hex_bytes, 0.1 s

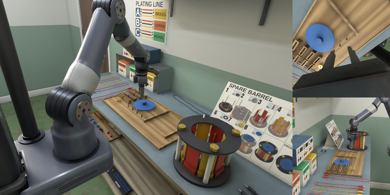R -12 460 958, 1 100 0, 17 0 -99, 42. Base. Camera 605, 2 45 89, 100 -4 0

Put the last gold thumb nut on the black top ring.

7516C38658047FD7069E2800800800
